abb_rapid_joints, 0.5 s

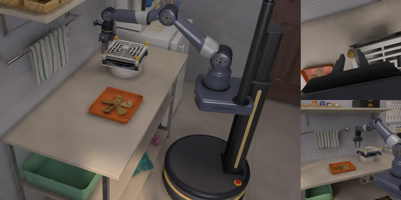R joints 11 64 30 1 78 0, 724 -129 169, 13 -1 -99, -20 -98 -1, 40. Torso joints 502. Base. Camera 402 1614 1087, 1 -81 -58, -100 -6 7
MoveAbsJ [11.2,63.6,30.5,0.6,78.4,0.3], vmax, fine, tool0;
g_MoveTo 40.3;
Set_torso [501.5];
Set_base [0.0,0.0,0.0];

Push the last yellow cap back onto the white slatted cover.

MoveAbsJ [11.2,59.3,29.3,0.5,85.5,0.4], vmax, fine, tool0;
g_MoveTo 78.4;
